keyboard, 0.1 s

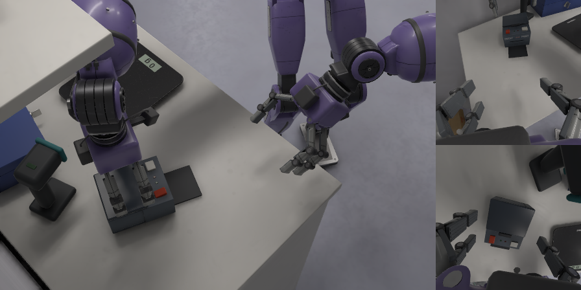R -185 923 512, 1 100 1, -40 -1 92, 128. L 106 937 593, -66 66 -36, -49 -2 87, 128. Camera 1033, 0 84 54, 100 0 0

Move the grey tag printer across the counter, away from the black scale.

R> a2 f1 s1 L> a2 f3 s1 e1
